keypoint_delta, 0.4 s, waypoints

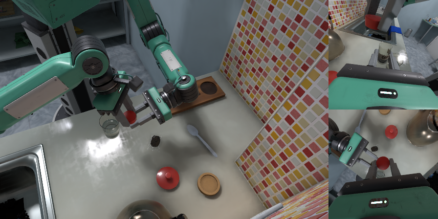R -67 527 352, 33 94 -9, -26 0 -97, 37. L -66 605 388, -85 26 -46, -49 -5 87, 29. Base. Camera 755, 5 81 58, 100 -7 0

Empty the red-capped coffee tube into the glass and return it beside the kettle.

R500500501491500465509500533 L449507538503491493475508548 B500500501
